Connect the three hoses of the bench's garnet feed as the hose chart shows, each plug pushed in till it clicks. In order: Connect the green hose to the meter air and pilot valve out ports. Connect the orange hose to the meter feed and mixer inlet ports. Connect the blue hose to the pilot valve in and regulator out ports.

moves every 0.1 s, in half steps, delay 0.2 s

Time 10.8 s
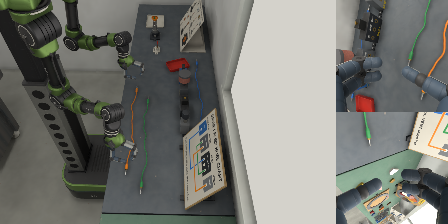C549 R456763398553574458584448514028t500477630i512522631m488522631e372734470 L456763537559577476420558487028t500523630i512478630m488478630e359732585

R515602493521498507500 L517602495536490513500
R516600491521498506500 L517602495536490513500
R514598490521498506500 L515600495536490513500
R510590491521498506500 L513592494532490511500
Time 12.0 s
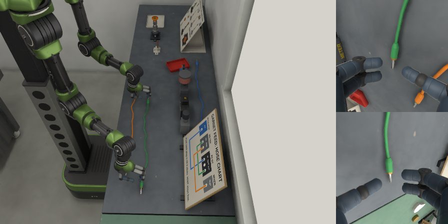C549 R461800395546587481588453503028t500477630i512522631m488522631e384734460 L462800536546586519412547499028t500523630i512478630m488478630e382734575

R510512501508498507500 L510510497492504510500
R516524502516496514500 L517522493486508516500
R523534502521496518500 L520532492480512520500
R523540502521496518500 L522538493481512519500
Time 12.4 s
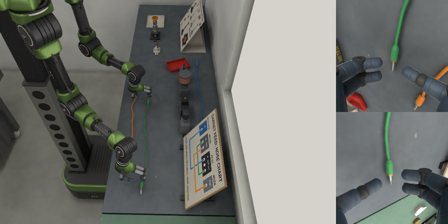C549 R462801395544588484590456502028t500477630i512522631m488522631e386734459 L463801536543589516410544499028t500523630i512478630m488478630e383734574

R516540502516496514500 L517542495485508514500
R508538501 L510540497
R503534503 L504536501
R499526502 L499528502
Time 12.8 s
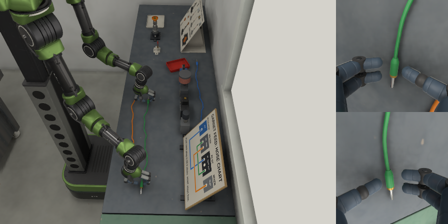C549 R466809395535594496594465500028t500477630i512522631m488522631e396731451 L467809534534594504406534501028t500523630i512478630m488478630e389734572

R499524504 L499524504
Rt500495504 L501520503t500505504
R503518503t500492505 Lt500507506
Rt500490507 Lt500509507
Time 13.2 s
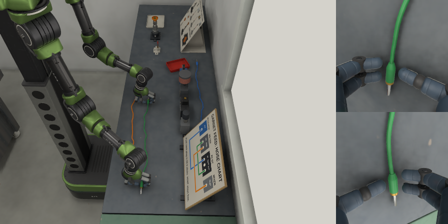C549 R466812395534594496594466500022t500483625i512522631m488522631e399730449 L466812534534594502406534501022t500517625i512478630m488478630e391733571

Rt500489508 Lt500511508
Rt500487508 Lt500512508
R505516504500500500500t500495507i500496500m500496500 Lt500505507i500504500m500504500
R505516504501500504500t500499505i500495500m500495500 L505516504501500504500t500501505i500505500m500505500
R505516504501500509500t500500505i500495500m500495500 L506516502501500509500t500500504i500505500m500505500
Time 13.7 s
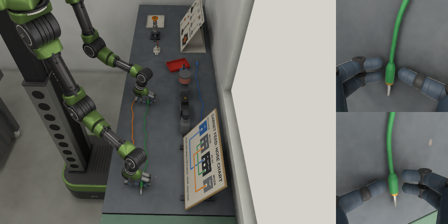C549 R466812395534594496594466500022t500483625i512522631m488522631e399730449 L466812534533594502406533501022t500517625i512478630m488478630e391733571

R506516502500500517500t500500504i500495500m500495500 L508516503502500518500t500500504i500505500m500505500
R506514502501500522500t500499505i500495500m500495500 L506514502503500522500t500501505i500505500m500505500
R503512503499500521500t500495505i500495500m500499500 L503512503503500520500t500503505i500505500m500502500
R503510503499500515500i500499500 L503512503501500515500t500507505i500505500m500499500
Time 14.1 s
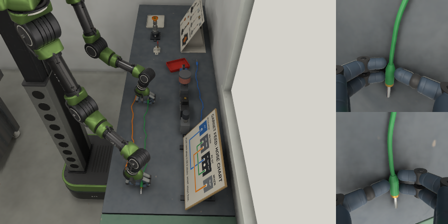C549 R466813395527596497596473500010t500489624i512516631m488516631e402729447 L467813534526597502403526501010t500511624i512484631m488484631e394733570

R501512503499500508500t500503500i500494497m500493496 L501512503t500498500i500506497m500507496
Rt500511493i500488493m500486492 Lt500489494i500512493m500514492
R499512504t500517488i500483490m500482489 Lt500483489i500516490m500518489
Rt500515490
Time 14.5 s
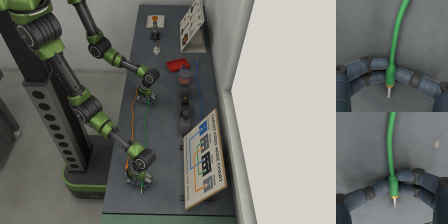C549 R466813395518598497598482500007t500489625i512513630m488515630e407727445 L467813534518598502402518501007t500511624i512488629m488486630e399732568

R497504503m500483491 L497504503m500517491
R495498502t500514492 L497498503502500501500t500486491
R494486504 L495486502
R494472504 L496472501503500499500
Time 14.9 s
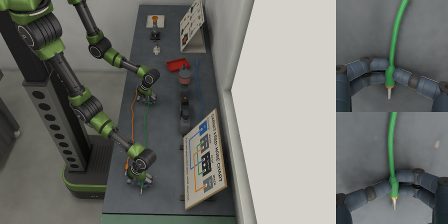C549 R466813395518598497598482500005t500491623i512513629m488514629e407727445 L467813534518598502402518501005t500509623i512488628m488486629e399732568

R492458506498502493500 L492458499503498492500
R487452508497502484500t500515490i500483490m500482489 L486452497502498484500
R481448510495502473500 L480450495503498474500
R480446514493502466500 L479448493506498466500
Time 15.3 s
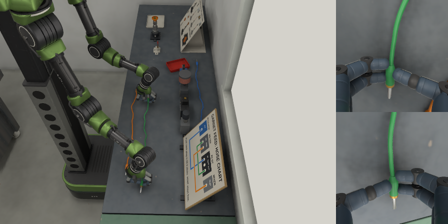C549 R466809396520598496598480500005t500491624i512513630m488513630e405728447 L467808533520598504402520501005t500509623i512488629m488487630e397732568

R484446526491498467500 L484446496506504466500
R490448541489490473500 L491448501505510468500
R502452560483480481500 L500452513504520476500
R510454578480474491500 L509458522506530483500
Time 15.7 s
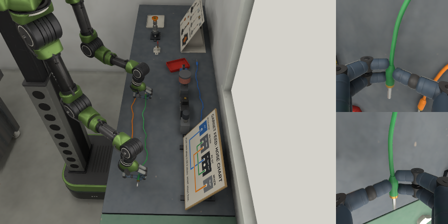C549 R463799399539592492592461501005t500491624i512512630m488513630e392733455 L464798532539592506408539503005t500509623i512488629m488487630e386734573

R516456591477468498500 L515458529509536486500
R518458598477464500500 L518458532510540489500
R519458600478462501500 L518458532511540487500
R517458600480462501500 L518458532513540488500
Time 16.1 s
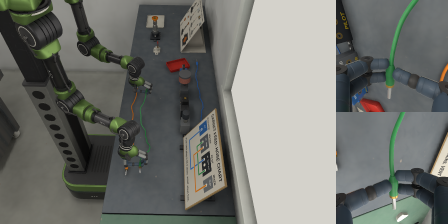C549 R465790413545588488588458522005t500491624i512512630m488513630e381734464 L466790536550587502415548521005t500509623i512488629m488487630e380734576

R517458600480462501500 L518458532515538488500
R519458600480460501500 L518458532519538490500
R519458600483460500500 L518458532520538490500
R522456599485460499500 L518458532522538493500
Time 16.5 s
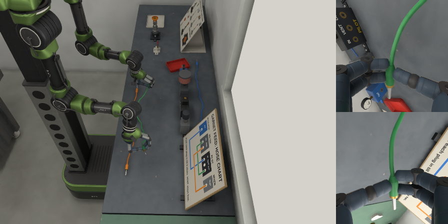C549 R469782433547587487579465551004t500491624i512512630m488513630e372734468 L470782542556583495429551548005t500509623i512488629m488487630e377734578

R520458599485460499500 L520458533523536495500
R520456599485460499500 L520458533525536496500
R518456598488460498500 L519456530525536496500
R518456598490460499500 L519456530525536496500
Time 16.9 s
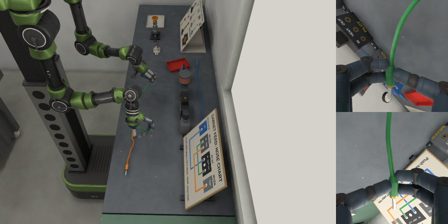C549 R473775449550586490565470570004t500491624i512512630m488513630e371734467 L474775547557582493443546568005t500509623i512488629m488487630e376734578

R518458598491460497500 L519456530525534496500
R520458599491458497500 L521456531527534497500
R520458599491458495500 L519456530527536497500
R520456599493458495500 L519458530525536496500
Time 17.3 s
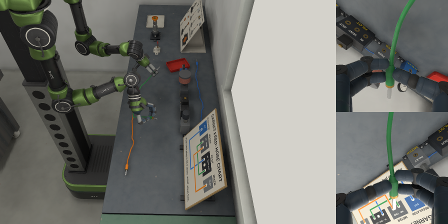C549 R476767467553585497545475586004t500491624i512512630m488513630e372734466 L478767553557582492461535585005t500509623i512488629m488487630e377734578

R518456598495458496500 L518458532525536496500
R519458596496458494500 L518458532525534494500
R518458592496460494500 L517458529526532492500
R515462584496464492500 L516462527522530491500
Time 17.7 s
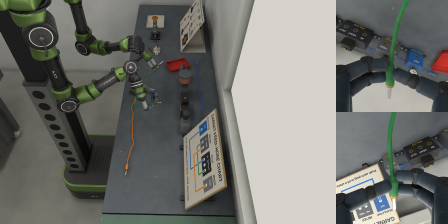C549 R480759486555584507520479596004t500491624i512512630m488513630e377734466 L481759559556582492483520596005t500509623i512488629m488487630e377734578

R512470566498472495500 L512470519517524493500
R507480545499480496500 L508480513512518496500
R505488523 L502488507
R501494509501494498500
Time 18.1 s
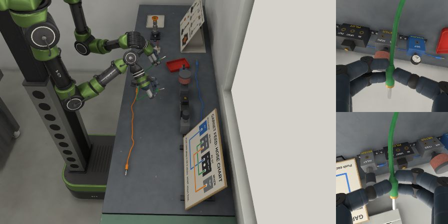C549 R483753501555582517498481598004t500491624i512512630m488513630e382734469 L485753564558581493502507600005t500509623i512488629m488487630e375734578

R497498501 L498498499501500498500
hold
hold
hold
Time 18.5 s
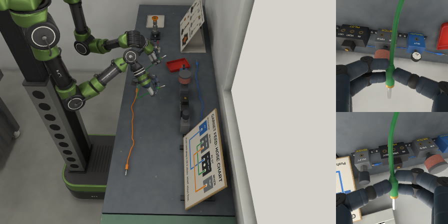C549 R484752502555581518495481598004t500491624i512512630m488513630e382734469 L485752564558581493504506600005t500509623i512488629m488487630e375734578

hold
hold
R497500497 L497498497
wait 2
R498498499
hold
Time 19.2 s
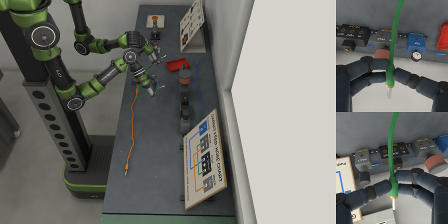C549 R483752502555581519495481598004t500491624i512512630m488513630e382734469 L485752564559581493504506600005t500509623i512488629m488487630e375734578

hold
R499508502501500503500 L500508500497502503500
R504520501504500506500 L503520499493502508500
R509540503509498512500 L510540497486504514500
R515556505511496517500 L515556495481506519500
R519570507513494522500 L519570494477508524500
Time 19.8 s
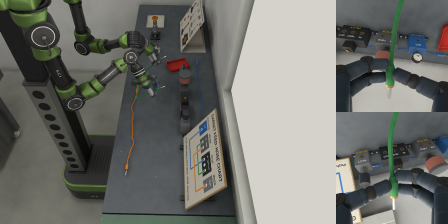C549 R484754502554582519496480598004t500491624i512512630m488513630e382734469 L485754563557582491504508600005t500509623i512488629m488487630e375734578

R521576507515494524500 L520578492473508527500
R521580506517494525500 L522580493471508528500
R521582507517494523500 L520582492471508528500
R521582507517494523500 L519582494471510528500
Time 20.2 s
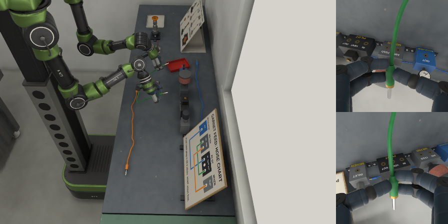C549 R487768504541587528496471595004t500491624i512512630m488513630e388734471 L489768562543587475506525597005t500509623i512488629m488487630e383734576

R521582507517494523500 L520580492471510528500
R521580506517492525500 L520580492473508528500
R521578506515492524500 L522580493473508527500
R522574504513492524500 L521576495478510526500
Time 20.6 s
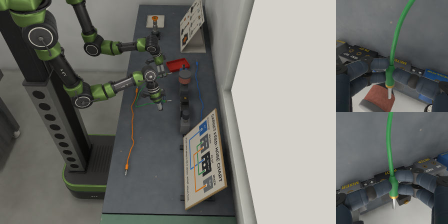C549 R491781505528588538497461592004t500491624i512512630m488513630e394733472 L492782560527587459506541591005t500509623i512488629m488487630e390734576

R522568504509490522500 L520568497485512524500
R523558502505488523500 L520558499492514523500
R520548499501488520500 L517548500497512520500
R513534498501490515500 L513534500501510515500
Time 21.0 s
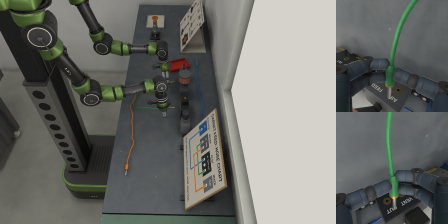C549 R495796507511588546499453588004t500491624i512512630m488513630e405730474 L496796559510583445504555583005t500509623i512488629m488487630e404731576

R508522496500494511500 L506522500501508509500
L501510498501504504500
hold
L498498499
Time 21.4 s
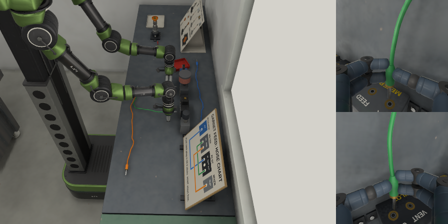C549 R498803507499588548498452588004t500491624i512512630m488513630e416725476 L499803559497582443503557582005t500509623i512488629m488487630e415727577

hold
hold
R500500500
hold
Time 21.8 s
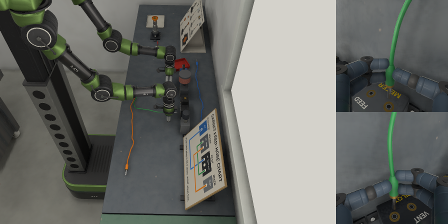C549 R498804506498588548499452588004t500491624i512512630m488513630e417725476 L499804559496582443503557582005t500509623i512488629m488487630e416727577

R502498501 L500498500
R504498499 L506496500
R510498497500498500500 L511496500
R514498497 L513496500502500501500
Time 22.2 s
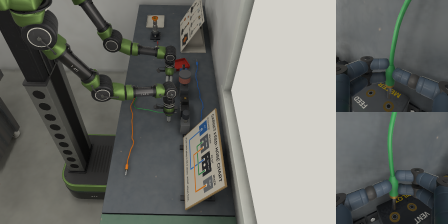C549 R498804507498588548499452588004t500491624i512512630m488513630e417725476 L499804559496582443503557582005t500509623i512488629m488487630e416727577

R516498497 L515498501
R520498499 L520498499
R523498500 L523498500
R526496499 L526498499
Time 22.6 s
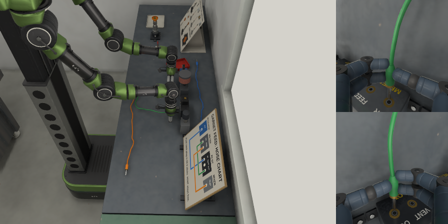C549 R501804506497588548498452588004t500491624i512512630m488513630e420723477 L501804559496583444503556583005t500509623i512488629m488487630e419725577

R528498499 L528496499
R529498497 L529498497
R534496500 L534496500
R539496499 L539498499
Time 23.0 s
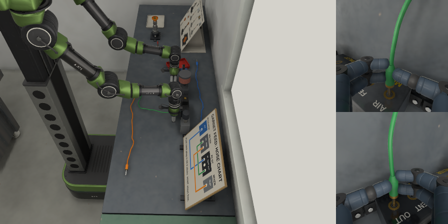C549 R505804506497588548498452588004t500491624i512513630m488513630e426720477 L506804559495583444503556583005t500509623i512488629m488487630e425723576

R541496498 L543496498
R546496497 L545494499
R539498499501500496500 L537498498499500497500
R528500499500500494500 L528498499500500494500
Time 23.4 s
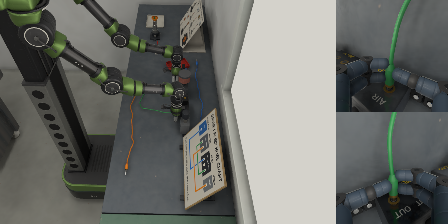C549 R509804506497588548498452588004t500491623i512513631m488513630e433715478 L510804559495583444503556583005t500509623i512488630m488487630e432718576

R522498499499502491500 L523498500501500490500
R513498500500502494500 L513498498
R504500501 L504498499
R496498501 L496498499
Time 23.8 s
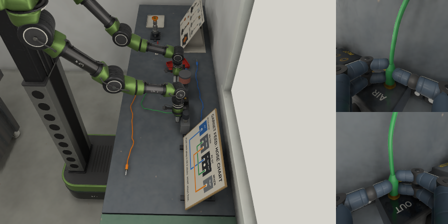C549 R511804506499588547497453588004t500492623i512513631m488513630e434714479 L511804559497583444505556583005t500509623i512488630m488487630e433718576

R492498499 L494498500
R494498500
hold
L496498499
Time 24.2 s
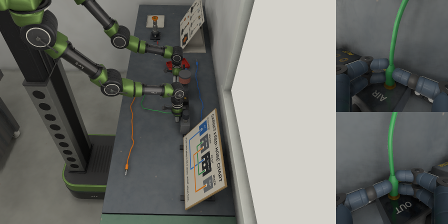C549 R510804506501588548496452588004t500492623i512513631m488513630e430718478 L511804559499583444506556583005t500509623i512488630m488487630e428721576

hold
hold
hold
hold
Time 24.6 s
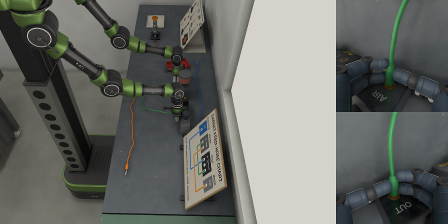C549 R510804506501588548497452588004t500492623i512513631m488513630e429718478 L511804559498583444506556583005t500509623i512488630m488487630e428721576

L494498498
hold
L492498499
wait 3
Rt500513493i500484490m500484490 Lt500487493i500514491m500515491
Rt500503499i500493495m500492495 Lt500496499i500506496m500507495
Rt500492505i500503499m500503499 Lt500508505i500496500m500497500
Rt500488506i500507500m500507500 Lt500512506i500492501m500493501
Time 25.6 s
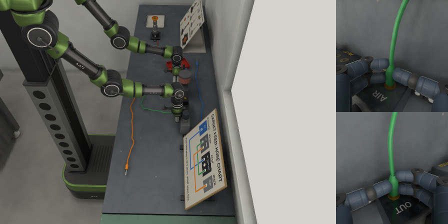C549 R510804506500588548497452588004t500491623i512513631m488513631e429718478 L511804559498583444506556583005t500509624i512488630m488487630e427721576

Rt500487506i500508500m500507500 L494500498t500512506i500491501
Rt500492503 L498498499498498499500t500507503i500494501m500495500
Rt500498500i500502500m500502500 Lt500502500i500498500m500498500
hold
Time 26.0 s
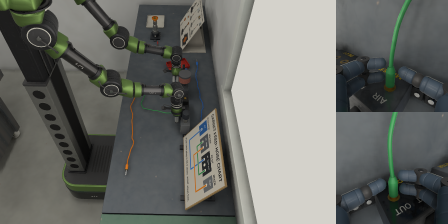C549 R510804506500588548497452588020t500481629i512518630m488519630e428718478 L510804559498583444506556583021t500520629i512482630m488481631e427721576

Rm500499500
R496496499 L498496499
R492490497 L493490502
R487480495 L488480504
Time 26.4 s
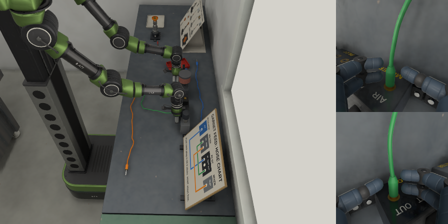C549 R510804506500588548497452588025t500479629i512520631m488520630e428718478 L510804559499583444505556582025t500522629i512480630m488480631e427721576

R481472493499502497500 L483472507503498497500
R477464494496506494500 L478464507506494494500
R476464496493512491500 L475464504512488490500
R477466500490520486500 L475464499518480485500
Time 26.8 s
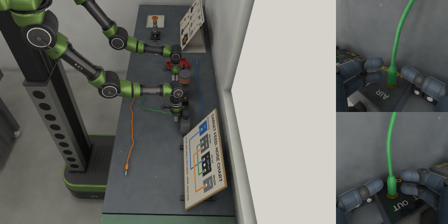C549 R508801505501588548497453588024t500479629i512520630m488520630e425721477 L509801560499583444505556583025t500522629i512480630m488480631e424723577

R478470503490524481500 L477468498519474481500
R478472503488526479500 L480470497521472478500
R480472503489528477500 L480472495521470476500
R482474504489528477500 L480472495520470475500
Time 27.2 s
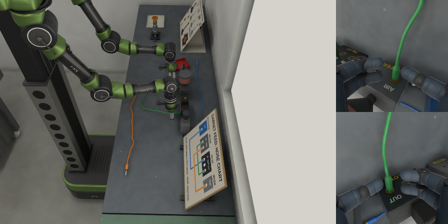C549 R504795505516590541504458591024t500479629i512520630m488520630e412727476 L505795560515588455499546589025t500522629i512480630m488480631e409730575

R480474503492528476500 L480472495518470473500
R480474503492528474500 L479474494518470473500
R478472503494528475500 L479474494516470472500
R478474501496528475500 L479474494514470473500
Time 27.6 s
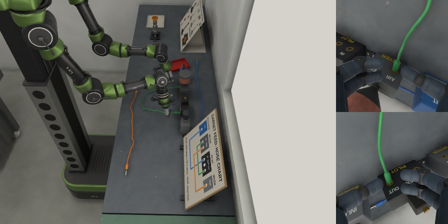C549 R502791505533589532513463592024t500479629i512520630m488520630e404730476 L502790560534589469489536593025t500522629i512480630m488480631e400732574

R474476489497528478500 L474476495509470476500
R468480470500530483500 L468480495500470481500
R457484442503534491500 L457486495491468488500
R447490417507536498500 L448488496484468498500
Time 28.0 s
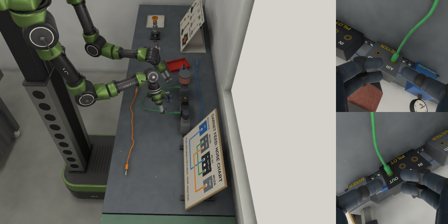C549 R499786505551583521524462590024t500479629i512520630m488520630e395732474 L499786559553584486477530592025t500522629i512480630m488480631e390734574

R440492400509538503500 L443492494477466505500
R437494392511538506500 L440492495474466508500
R435494390509540505500 L438494495474466508500
R435494390507540505500 L438494495474466508500
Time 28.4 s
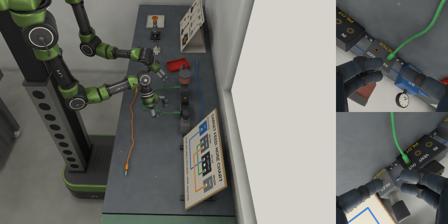C549 R490783491558581512541459581024t500479629i512520630m488520630e384734469 L491783559558581491459539583025t500522629i512480630m488480631e383734576

R435494390507540505500 L438494495473466510500
R435494392505540504500 L440494495473466510500
R437494392505542504500 L440494495473466510500
R437494392504542501500 L440494495474464508500
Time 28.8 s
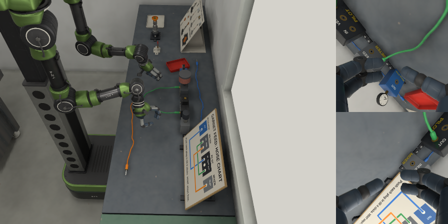C549 R479782471557582502561456566024t500479629i512520630m488520630e373734466 L480782557557582490441549564025t500522629i512480630m488480631e376734578

R437494390502542501500 L438494495473464510500
R437494390502542501500 L438494495473466510500
R437494392499542502500 L438492495473466510500
R437494392499542502500 L440492495473466510500
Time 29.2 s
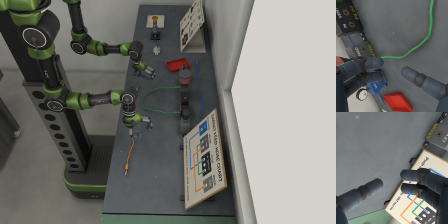C549 R466781448554583489578455544024t500479629i512520630m488520630e363733468 L467781556554583488425554537025t500522629i512480630m488480631e367734581

R438494395499542502500 L439494497475466510500
R441494398500540500500 L444496497476468508500
R451494412498536499500 L452496498480472508500
R464496434498526499500 L465496498485480505500
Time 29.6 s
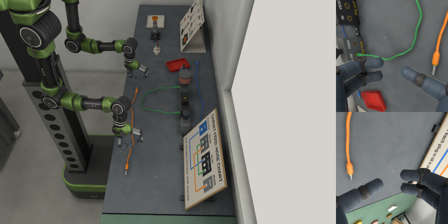C549 R457781430550584478586455524024t500479629i512520630m488520630e362733471 L458780555553584486417554514025t500522629i512480630m488480631e360732582

R478496460497516501500 L477496498490488505500
R490498481
hold
R498500499500502500500
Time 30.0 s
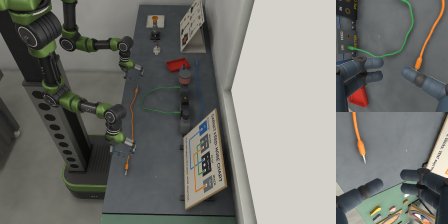C549 R449780417545584470589455509024t500479629i512520630m488520630e363733474 L451780555551585485414551497025t500522629i512480630m488480631e353731583

hold
L497500501
B496501500
R500498500 B484506500
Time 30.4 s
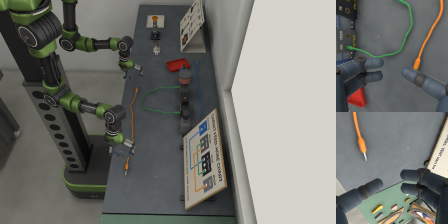C549 R449780416545584469589455507024t500479629i512520630m488520630e363733474 L450780555551585485414551496025t500522629i512480630m488480631e353731583

B471512500
B465516500
B468514501
B479509501
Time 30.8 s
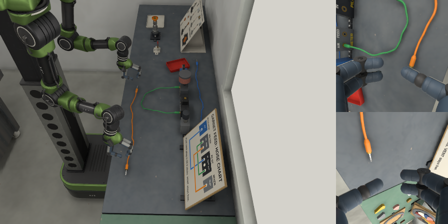C549 R444781418544584469589456507024t500479629i512520630m488520630e357733476 L445780557550585485414550496025t500522629i512480630m488480631e346731585

hold
hold
hold
hold
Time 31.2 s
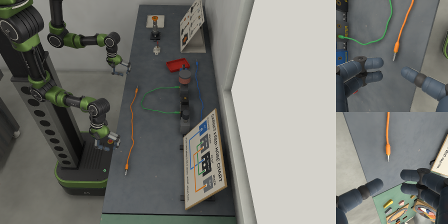C549 R430778425546583468589454508024t500479629i512520630m488520630e347733481 L431779563552584484415552495025t500522629i512480630m488480631e337731590

hold
hold
hold
hold
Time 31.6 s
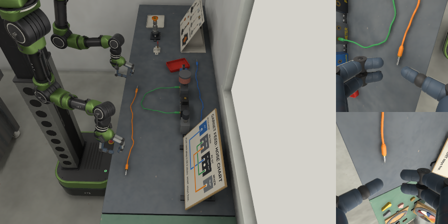C549 R435780422544584469589456507024t500479629i512520630m488520630e348733480 L436780561551585485414551496025t500522629i512480630m488480631e338731589

hold
hold
hold
hold
